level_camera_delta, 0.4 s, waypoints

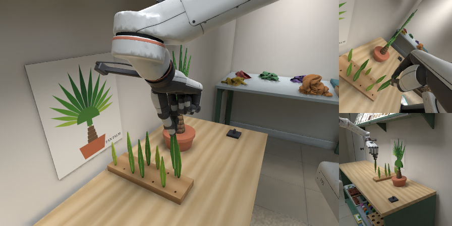R 9 264 495, 9 99 7, 40 -10 91, 0, tips 22 58 176, 24 77 178, 9 64 89, -14 61 80, -31 59 73. Base. Camera 1315, 0 40 91, 100 1 0

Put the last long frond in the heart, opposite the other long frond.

R477419543498450498500t502516494i503482493m500500500r500500500l501500500
